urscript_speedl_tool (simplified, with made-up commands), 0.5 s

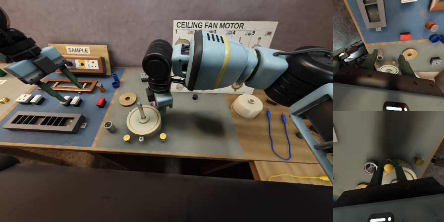R -20 362 257, -1 100 0, 31 0 -95, 32. L -326 273 267, 23 97 -10, 38 0 92, 58. Base. Camera 1249, 0 82 57, 100 0 0

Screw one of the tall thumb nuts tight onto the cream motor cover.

right: speedl(in_tool([0.000, 0.000, 0.000, 0.00, 0.00, -1.99]), a=5)
right: rq_move(179)
left: speedl(in_tool([0.000, 0.000, 0.000, 0.00, 0.00, 0.00]), a=5)
left: rq_move(120)
set_base([0.000, 0.000, 0.000])
